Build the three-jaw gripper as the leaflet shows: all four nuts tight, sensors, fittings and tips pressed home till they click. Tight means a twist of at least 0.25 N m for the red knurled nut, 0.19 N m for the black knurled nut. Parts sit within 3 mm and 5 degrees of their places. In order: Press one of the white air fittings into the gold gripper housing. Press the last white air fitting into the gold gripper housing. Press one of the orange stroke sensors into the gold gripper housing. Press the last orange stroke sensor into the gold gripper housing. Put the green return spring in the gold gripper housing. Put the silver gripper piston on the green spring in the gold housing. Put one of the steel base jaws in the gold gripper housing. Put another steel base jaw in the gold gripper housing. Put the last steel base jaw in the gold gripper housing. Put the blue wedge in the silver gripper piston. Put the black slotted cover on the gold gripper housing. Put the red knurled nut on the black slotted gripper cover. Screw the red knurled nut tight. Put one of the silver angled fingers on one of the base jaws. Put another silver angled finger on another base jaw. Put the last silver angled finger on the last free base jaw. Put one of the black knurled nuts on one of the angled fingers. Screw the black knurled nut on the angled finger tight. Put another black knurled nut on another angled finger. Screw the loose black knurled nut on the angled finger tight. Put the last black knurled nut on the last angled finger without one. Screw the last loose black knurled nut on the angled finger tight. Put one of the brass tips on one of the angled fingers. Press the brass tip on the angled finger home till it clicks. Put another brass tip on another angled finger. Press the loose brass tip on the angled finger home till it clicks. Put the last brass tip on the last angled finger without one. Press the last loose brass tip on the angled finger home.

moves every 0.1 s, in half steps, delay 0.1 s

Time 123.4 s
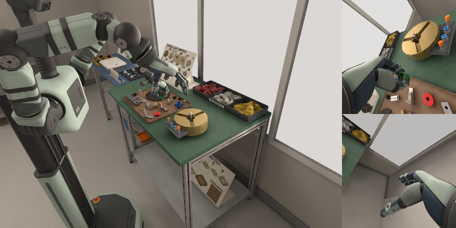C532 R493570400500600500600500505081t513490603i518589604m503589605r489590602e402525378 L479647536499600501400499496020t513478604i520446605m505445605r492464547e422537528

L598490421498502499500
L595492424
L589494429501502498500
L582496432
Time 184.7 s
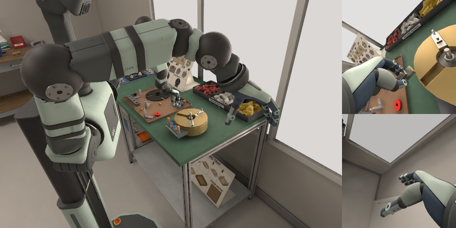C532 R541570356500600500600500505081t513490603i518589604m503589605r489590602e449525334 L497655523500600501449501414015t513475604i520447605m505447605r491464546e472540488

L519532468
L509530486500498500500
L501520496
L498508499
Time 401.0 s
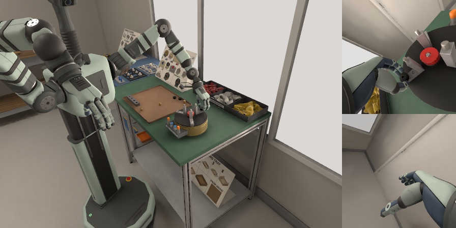C532 R446570369500600500580500440081t513490603i518589604m503589605r489590602e361524410 L535659517500600501440499580026t513480603i521442605m505441605r491464547e486552546

hold
hold
Lt502498500
hold
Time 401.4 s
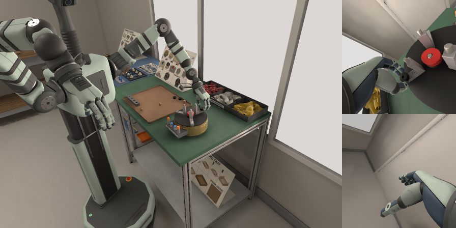C532 R446570370500600500580500440081t513490603i518589604m503589605r489590602e361524410 L535659517501600501438500578026t514480604i521443605m505441605r491464547e486552546

Lt502498500
L497498497
Lt502498499
Lt502497499
L496498499
hold
L496498499
L494498500499500502500
L493500502t502497500
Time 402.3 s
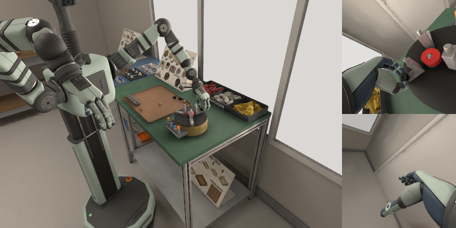C532 R446570370500600500580500440081t513490603i518589604m503589605r489590602e361524410 L535659516501600501438500578025t514480603i521443605m505441605r491464547e486552546

Lt502497500
L496498501t501497500
hold
Lt500498499
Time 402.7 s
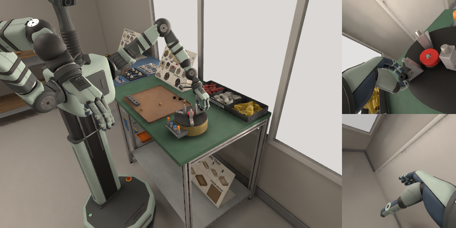C532 R446570370500600500580500440081t513490603i518589604m503589605r489590602e361524410 L534659516500600501438499578023t516478603i521443605m505441605r491464547e486552546

hold
Lt497502501i499500501m501502500r500502509
Lt496504502i499503501m501505500
Li499504500r500502507
Li500506500m500505500
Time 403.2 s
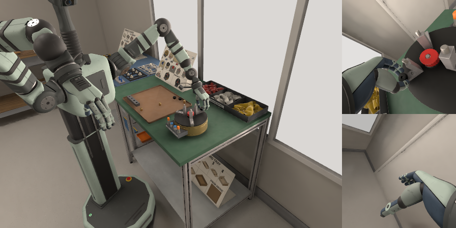C532 R446570370500600500580500440081t513490603i518589604m503589605r489590602e361524410 L534659516500600501438499578024t515479604i520443605m505443605r491466553e486552546

Li500506500m500505500
Li500505500m500505500
Lt500497500i500501500m500501500
Lt501487497i499505498m500504498r500500499
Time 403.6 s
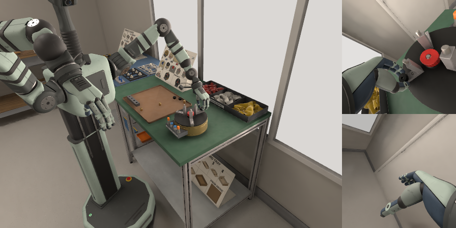C532 R446570369500600500580500440081t513490603i518589604m503589605r489590602e361524410 L534659516500600501438499578021t512481605i520448606m505448606r491466555e486551546

Lt502478493i498509496m499508495r500500498
Lt503473491i497513495m499512494
L497498501500502500500t503476491r500500498
L499498502500510500500t503479493r500500498
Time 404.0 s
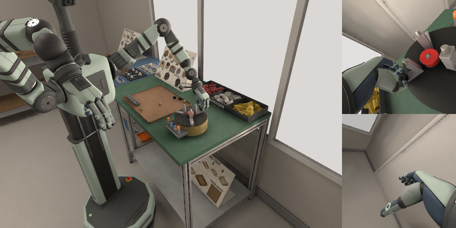C532 R446570370500600500580500440081t513490603i518589604m503589605r489590602e361524410 L534659517500600501438499578017t512477604i520448605m505448605r491466554e486552546

L501498503500520500500t503483495i499511496m500509496r500500498
L499498502500524500500t502482495i499512496m500510496r500500498
L499498502500524500500t501479493i499514495m500510496r500500498
L499498502500524500500t500481494i498512496m500509497r500500498
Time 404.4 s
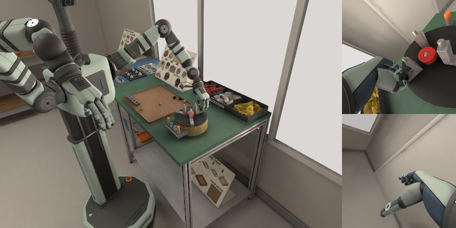C532 R446570369500600500580500440081t513490603i518589604m503589605r489590602e361524410 L534659517499600501448499585017t514478604i520448605m505449605r491466551e487553547

L497498501500526500500t499481494m499508497r500499498
L496498501500526500500t498479493i497513495m499508496r500499498
L497498501498524499500t497476491i497515494m499509495r500499498
L497498501500524500500t497475491i498516494m500509495
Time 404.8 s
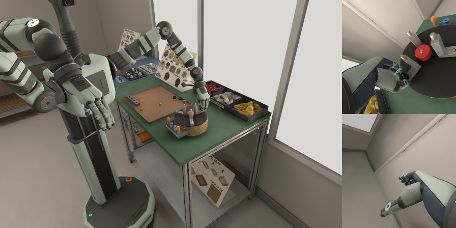C532 R446570369500600500580500440081t513490603i518589604m503589605r489590602e361524410 L535659517499600501465499594016t516478605i520448606m505450605r491466549e488556547

L497498501501524498500r500499499
L497498501501516498500t495476491r500499499
L497498501500506500500
hold
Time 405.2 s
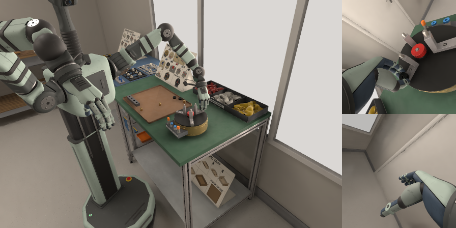C532 R446570369500600500580500440081t513490603i518589604m503589605r489590602e361524410 L535659517500600501479499598015t517476604i521448606m505451604r491464547e489558546

hold
L497498501500510500500t493477491m500509496
L497498501500518500500
L496498501500520500500
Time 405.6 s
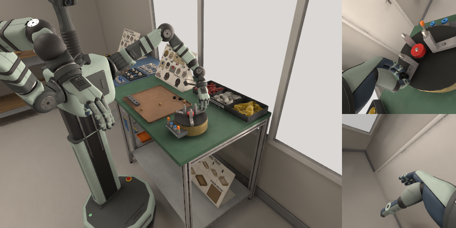C532 R446570370500600500580500440081t513490603i518589604m503589605r489590602e361524410 L535659517500600501483499598014t517476604i522448606m505451604r491464547e490558546

L496498501500520500500
L496498501500514500500t491477491m500508496
hold
hold
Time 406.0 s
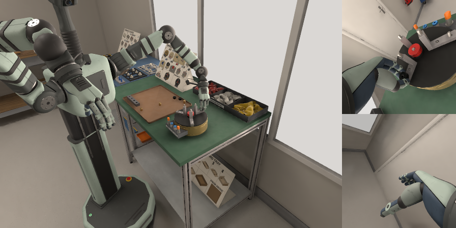C532 R446570370500600500580500440081t513490603i518589604m503589605r489590602e361524410 L535659517500600501495499600014t517476604i522447606m504451604r491464547e491560546

L497498501500510500500
L497498501500518500500
L497498501501522498500t491477491
L497498501501522498500
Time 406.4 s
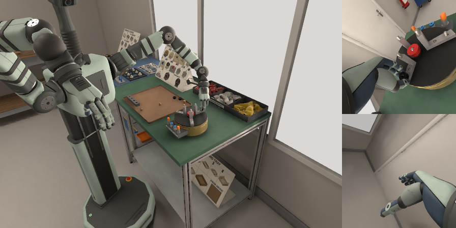C532 R446570370500600500580500440081t513490603i518589604m503589605r489590602e361524410 L535659517499600501501499600014t516476604i522447606m504451604r491464547e491562546

L496498501500514500500
Lt490478491
hold
hold
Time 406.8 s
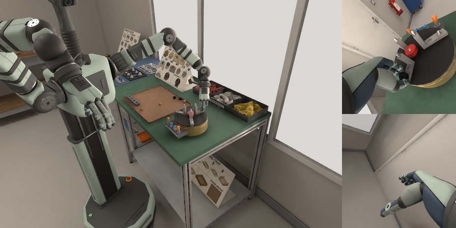C532 R446570369500600500580500440081t513490603i518589604m503589605r489590602e361524410 L535659517500600501511499599014t516476604i522447606m504451604r491464547e492563545

L497498501500510500500
L497498501500520500500t490477490i496517493
hold
hold
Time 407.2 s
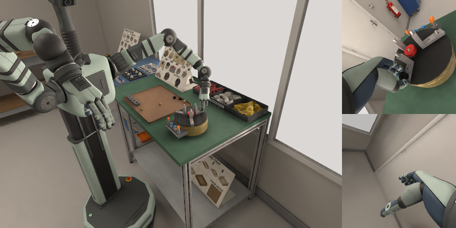C532 R446570369500600500580500440081t513490603i518589604m503589605r489590602e361524410 L535659517500600500517500599014t515476604i522447606m504451604r491464547e493565545

hold
Lt496484495i497514496m500506498
Lt497494499i499505499m500502500
Lt500501500i500499500m500499500
hold
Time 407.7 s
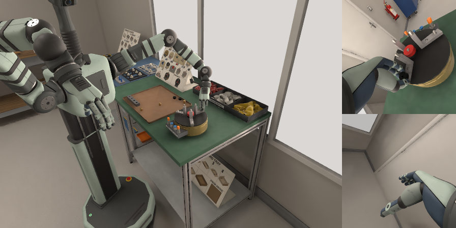C532 R446570369500600500580500440081t513490603i518589604m503589605r489590602e361524410 L535659517500600500519500598016t516477604i522446606m504451605r491464547e493565545

Li500500499m500499499
L496498501500502500500t499501500i500500499m500499500
Lt499503500i500498500m500496500
Lt498506500i499494500m501491501r500501502
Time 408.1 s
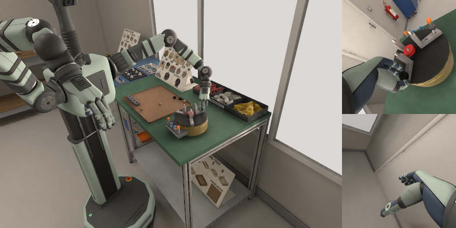C532 R446570370500600500580500440081t513490603i518589604m503589605r489590602e361524410 L535659517500600501520500598019t516478604i522444606m503449604r491464547e493565545

Lt497504500m501489501r500501504
L496498499t498501500i498497499m501490500r500500505
Lt498499500i499500499m501497500r500501505
Li499502500m501501500r500501504
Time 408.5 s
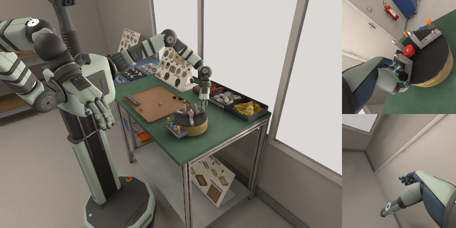C532 R446570370500600500580500440081t513490603i518589604m503589605r489590602e361524410 L535659517500600501520500598031t514482604i520439605m504438605r491465551e493565545

Li500501500r500501503
hold
Lr500500501
Lt500502500i500498500m500498500r500500501
L496494499t500504500i500496500m500496500
L496488499
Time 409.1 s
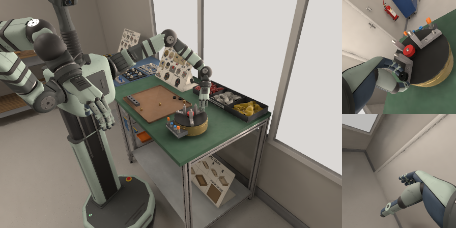C532 R446570370500600500580500440081t513490603i518589604m503589605r489590602e361524410 L535659517500600501520500598030t513482604i520439605m505439605r491466555e493565545

L496482501m500498500
L497476501
L497470501
L496464501
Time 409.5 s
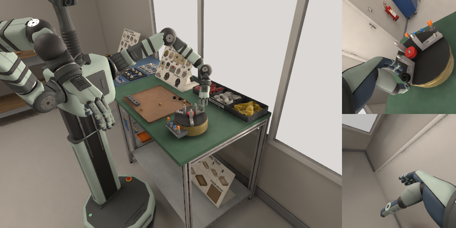C532 R446570370500600500580500440081t513490603i518589604m503589605r489590602e361524410 L535656517500600500520500598036t513485604i520436605m505436605r491466555e492563545

L496452499
L496444501500498500500
L492442512500484500500
L485444525500468500500
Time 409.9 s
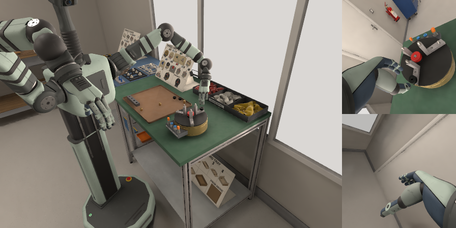C532 R446570370500600500580500440081t513490603i518589604m503589605r489590602e361524410 L535645517500600500518500598036t513485604i520436605m505436605r491466555e487554547

L477462537500450500500
L474484546500438500500e452448524
L473498550500432500500e454456525
L473506550500432500500e464462507
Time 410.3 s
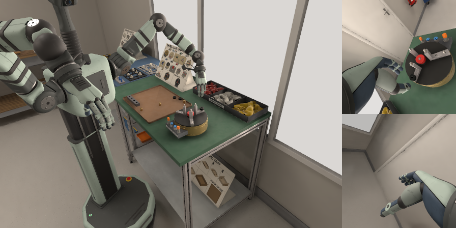C532 R446570370500600500580500440081t513490603i518589604m503589605r489590602e361524410 L531639524500600500484500599036t513485604i520436605m505436605r491466555e479544551

L473512550500432500500e480470477
L473514548500432500500e489476465
L473516548500430500500e494482460
L473516550500432500500e499488466
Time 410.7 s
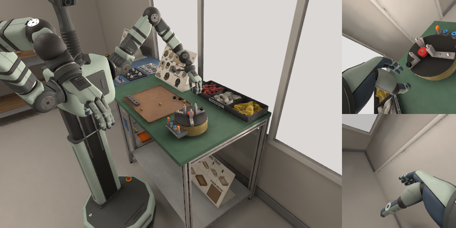C532 R446570370500600500580500440081t513490603i518589604m503589605r489590602e361524410 L525641535500600500437500577036t513485604i520436605m505436605r491466555e474537548

L472516552500432500500e504494461
L472516552500432500500e506496464
L473518550502432501500e505498472
L473518548502432501500e507500473
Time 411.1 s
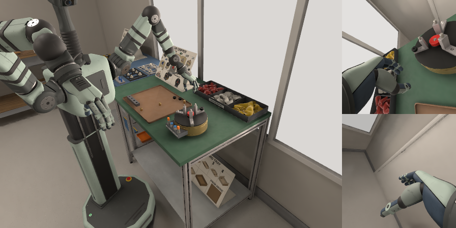C532 R446570370500600500580500440081t513490603i518589604m503589605r489590602e361524410 L519645546500600500406500535036t513485604i520436605m505436605r491466555e474536541

L473518550501432498500e511506466
L473520550501430498500e516512457
L473520550500430500500e520518446
L473520550500430500500
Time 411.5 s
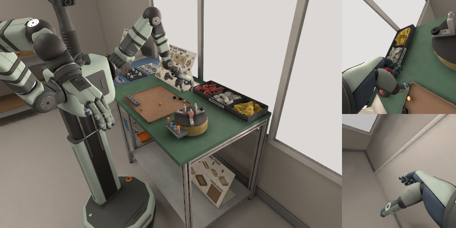C532 R446570370500600500580500440081t513490603i518589604m503589605r489590602e361524410 L514649557501600500401501484036t513485604i520436605m505436605r491466555e476537535

L473520548500432500500
L473520550500432500500
L473520550500432500500
L472522552500430500500
